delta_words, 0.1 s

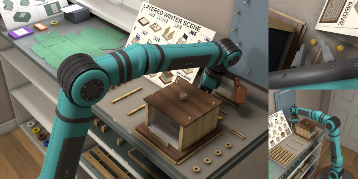R 242 817 1090, -36 93 9, 25 0 97, 37. Base. Camera 875, 0 58 81, 100 1 0

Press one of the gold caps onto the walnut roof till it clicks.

R down 1 tipaway 0 B500500500
